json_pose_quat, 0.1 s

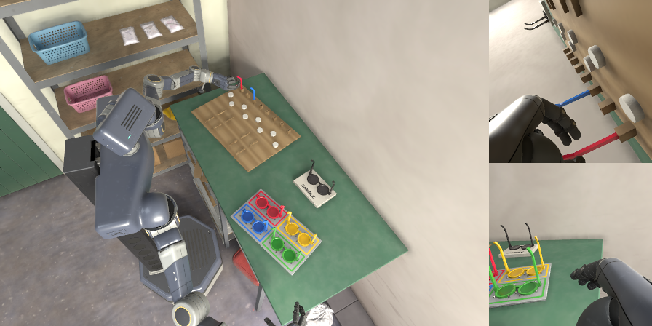R 412 -556 118, 8 75 -66, 96 12 24, 96, tips 15 -12 123, 21 106 124, 4 106 125, -13 107 122, -28 104 102. L 540 629 97, 94 27 -23, -27 96 0, 19, tips 15 -29 125, 24 -63 125, 7 -64 125, -10 -40 66, -21 -39 59. Base. Camera 247 -667 1274, 14 54 -83, 97 -25 0
{"right": {"position": [0.412, -0.556, 0.118], "rotation": [0.223, -0.566, -0.714, -0.347], "gripper": 0.096, "thumb": [0.015, -0.012, 0.123], "index": [0.021, 0.106, 0.124], "middle": [0.004, 0.106, 0.125], "ring": [-0.013, 0.107, 0.122], "little": [-0.028, 0.104, 0.102]}, "left": {"position": [0.540, 0.629, 0.097], "rotation": [0.614, -0.110, 0.777, 0.085], "gripper": 0.019, "thumb": [0.015, -0.029, 0.125], "index": [0.024, -0.063, 0.125], "middle": [0.007, -0.064, 0.125], "ring": [-0.010, -0.040, 0.066], "little": [-0.021, -0.039, 0.059]}, "base": [0.000, 0.000, 0.000]}

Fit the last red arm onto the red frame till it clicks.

{"right": {"rotation": [0.223, -0.566, -0.713, -0.349]}, "left": {"position": [0.543, 0.631, 0.095], "rotation": [0.614, -0.112, 0.776, 0.088]}}
